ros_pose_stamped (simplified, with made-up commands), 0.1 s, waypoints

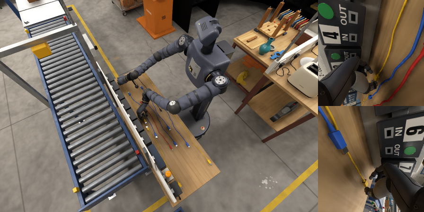R 642 -371 28, 8 -66 -74, 99 12 0, 15, tips 15 26 125, 15 68 125, 7 44 74, -9 41 66, -21 39 60. L 583 77 28, -4 67 -74, -100 -7 -1, 15, tips 15 -26 124, 15 -67 125, 7 -44 74, -10 -40 66, -22 -39 60. Base. Camera 675 648 1227, -18 -46 -87, -91 41 -2
right_pose: {position: {x: 0.6415, y: -0.3710, z: 0.0285}, orientation: {x: 0.617, y: 0.700, z: -0.238, w: 0.268}}
right_gripper: {position: 0.0145}
right_thumb: {thumb_x: 0.0154, thumb_y: 0.0262, thumb_z: 0.1247}
right_index: {index_x: 0.0152, index_y: 0.0676, index_z: 0.1255}
right_middle: {middle_x: 0.0065, middle_y: 0.0438, middle_z: 0.0742}
right_ring: {ring_x: -0.0095, ring_y: 0.0405, ring_z: 0.0656}
right_little: {little_x: -0.0211, little_y: 0.0391, little_z: 0.0596}
left_pose: {position: {x: 0.5828, y: 0.0772, z: 0.0282}, orientation: {x: -0.683, y: 0.637, z: 0.259, w: 0.247}}
left_gripper: {position: 0.0146}
left_thumb: {thumb_x: 0.0154, thumb_y: -0.0258, thumb_z: 0.1244}
left_index: {index_x: 0.0154, index_y: -0.0673, index_z: 0.1253}
left_middle: {middle_x: 0.0066, middle_y: -0.0436, middle_z: 0.0738}
left_ring: {ring_x: -0.0095, ring_y: -0.0398, ring_z: 0.0657}
left_little: {little_x: -0.0216, little_y: -0.0389, little_z: 0.0597}
base: {forward: 0.0000, left: 0.0000, turn_left: 0.000}

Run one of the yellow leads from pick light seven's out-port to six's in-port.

right_pose: {position: {x: 0.6411, y: -0.3736, z: 0.0117}, orientation: {x: 0.617, y: 0.701, z: -0.237, w: 0.269}}
right_gripper: {position: 0.0153}
right_thumb: {thumb_x: 0.0152, thumb_y: 0.0262, thumb_z: 0.1247}
right_index: {index_x: 0.0147, index_y: 0.0666, index_z: 0.1254}
right_middle: {middle_x: 0.0065, middle_y: 0.0439, middle_z: 0.0745}
right_little: {little_x: -0.0204, little_y: 0.0382, little_z: 0.0590}
left_pose: {position: {x: 0.5821, y: 0.0798, z: 0.0114}, orientation: {x: -0.675, y: 0.645, z: 0.258, w: 0.249}}
left_gripper: {position: 0.0151}
left_thumb: {thumb_x: 0.0153, thumb_y: -0.0261, thumb_z: 0.1243}
left_index: {index_x: 0.0153, index_y: -0.0671, index_z: 0.1253}
left_middle: {middle_x: 0.0065, middle_y: -0.0437, middle_z: 0.0729}
left_ring: {ring_x: -0.0096, ring_y: -0.0406, ring_z: 0.0651}
left_little: {little_x: -0.0214, little_y: -0.0389, little_z: 0.0597}
